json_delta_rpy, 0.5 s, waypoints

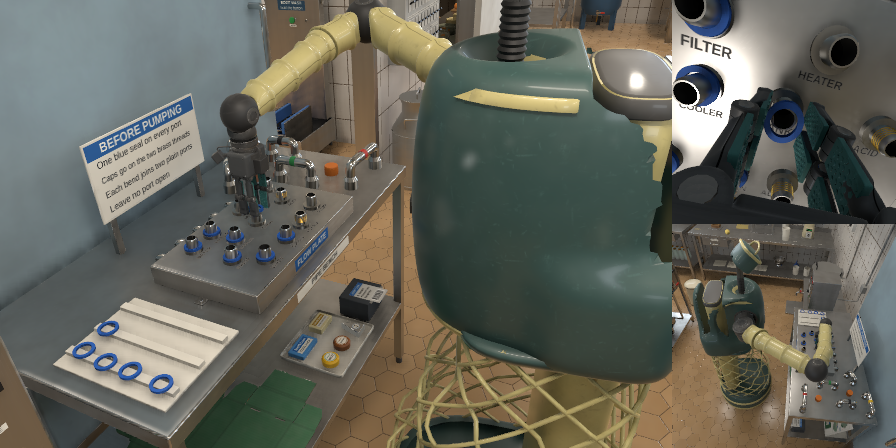R 616 -163 97, -1 0 -100, -19 -98 0, 33. Base. Camera 50 925 750, 27 -81 -51, -96 -28 -6

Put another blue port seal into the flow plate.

{"arm": {"position": {"x": 0.4, "y": 1.0, "z": -26.0}, "rotation": {"roll": 0.0, "pitch": -0.1, "yaw": 0.0}, "grip": 0.43}}
